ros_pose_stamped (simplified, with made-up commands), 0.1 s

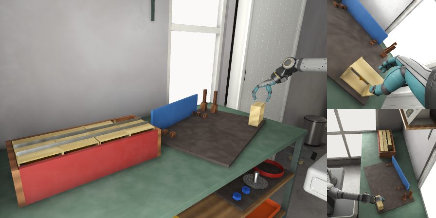R 566 -265 148, 1 0 -100, 96 27 1, 49, tips 12 9 104, 20 70 105, 5 70 105. Base. Camera 10 846 428, 75 -59 -30, -62 -79 2
pose: {position: {x: 0.5662, y: -0.2653, z: 0.1476}, orientation: {x: 0.604, y: 0.797, z: 0.005, w: 0.005}}
gripper: {position: 0.0490}
thumb: {thumb_x: 0.0125, thumb_y: 0.0086, thumb_z: 0.1044}
index: {index_x: 0.0197, index_y: 0.0701, index_z: 0.1052}
middle: {middle_x: 0.0050, middle_y: 0.0704, middle_z: 0.1053}
base: {forward: 0.0000, left: 0.0000, turn_left: 0.000}

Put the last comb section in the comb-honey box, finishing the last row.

pose: {position: {x: 0.5681, y: -0.2493, z: 0.1351}, orientation: {x: 0.605, y: 0.796, z: 0.005, w: 0.005}}
gripper: {position: 0.0545}
thumb: {thumb_x: 0.0126, thumb_y: 0.0057, thumb_z: 0.1043}
index: {index_x: 0.0197, index_y: 0.0726, index_z: 0.1051}
middle: {middle_x: 0.0050, middle_y: 0.0730, middle_z: 0.1047}
base: {forward: 0.0000, left: -0.0001, turn_left: 0.000}
